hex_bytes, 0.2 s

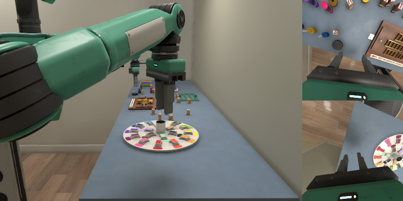R 31 161 552, 0 100 0, -47 0 88, 29. L -114 291 1583, 0 100 -1, 15 -1 -99, 62. Base. Camera 387, 0 25 97, 100 1 0

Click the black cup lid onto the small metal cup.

800800800800800800BB57EB5CF8787FF80C573700800800800
